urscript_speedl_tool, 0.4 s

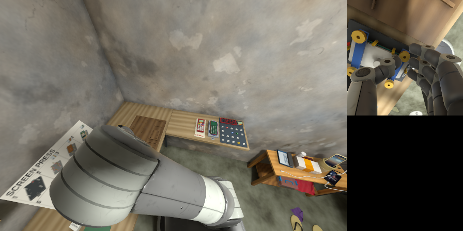R -224 741 285, 3 100 1, 98 -3 18, 12, tips 0 -19 176, 30 16 178, 0 16 178, -30 16 178. Base. Camera 831, 0 74 67, 100 0 0

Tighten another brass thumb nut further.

speedl(in_tool([0.017, -0.036, -0.042, 0.00, 0.05, -1.59]), a=5)
rq_move(235)
set_thumb([0.000, 0.000, 0.000])
set_index([0.000, 0.000, 0.000])
set_middle([0.000, 0.000, 0.000])
set_ring([0.000, 0.000, 0.000])
set_base([0.000, 0.000, 0.000])
